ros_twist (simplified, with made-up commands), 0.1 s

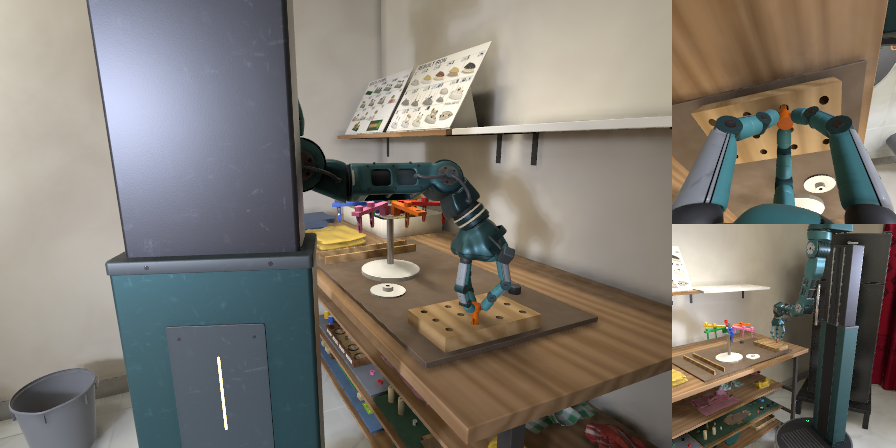R 94 -409 88, 0 0 -100, 38 92 0, 17, tips 0 -16 152, 16 9 152, -14 8 152. Base. Camera -591 -144 401, 98 0 -21, -1 -100 -3

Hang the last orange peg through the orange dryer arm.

twist: {linear: {x: 0.000, y: -0.001, z: 0.049}, angular: {x: 0.00, y: 0.00, z: 0.00}}
gripper: {position: 0.001}
thumb: {thumb_x: 0.000, thumb_y: 0.011, thumb_z: -0.008}
index: {index_x: -0.018, index_y: -0.012, index_z: -0.013}
middle: {middle_x: 0.021, middle_y: -0.008, middle_z: -0.010}
cmd_vel: {linear: {x: 0.000, y: 0.000}, angular: {z: 0.00}}
